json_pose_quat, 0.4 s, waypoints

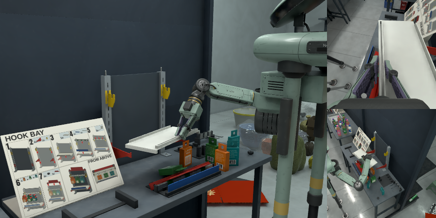R 595 87 203, -12 67 -73, 98 21 3, 16. Base. Camera -328 1067 575, 71 -68 -19, -69 -72 0
{"arm": {"position": [0.595, 0.087, 0.203], "rotation": [0.274, -0.583, -0.727, -0.239], "gripper": 0.016}, "base": [0.000, 0.000, 0.000]}

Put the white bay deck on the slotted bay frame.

{"arm": {"position": [0.726, 0.067, 0.184], "rotation": [0.242, -0.656, -0.660, -0.275], "gripper": 0.000}}
